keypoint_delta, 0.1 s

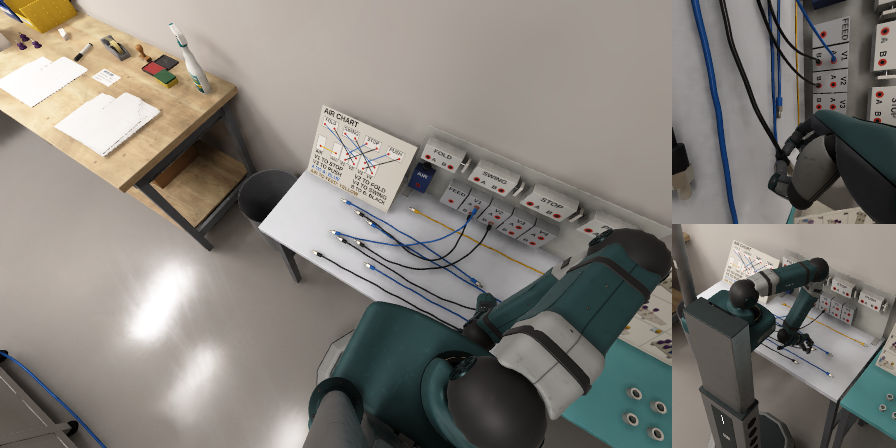R 500 949 150, 61 78 -16, 21 3 98, 3, tips 18 34 106, 19 59 107, 6 45 62. Base. Camera 1846, 0 90 44, 100 0 0

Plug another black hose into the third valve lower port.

R515475531495501493489506484t501506497i501495498m500499500 B500500500
